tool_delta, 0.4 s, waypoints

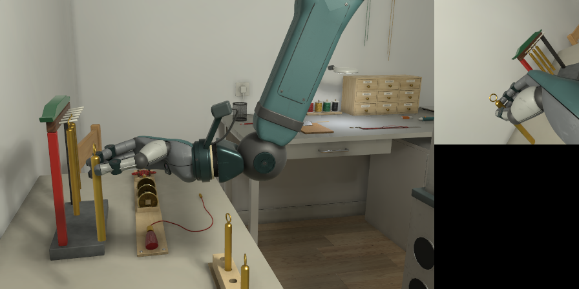R -166 183 584, -78 9 -62, -62 0 78, 8, tips 15 34 125, 21 57 125, 4 56 126. Base. Camera 1217, 0 25 97, 100 0 0

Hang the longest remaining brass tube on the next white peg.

R500509509500500500492t500508498i500496499m501496499 B500500500
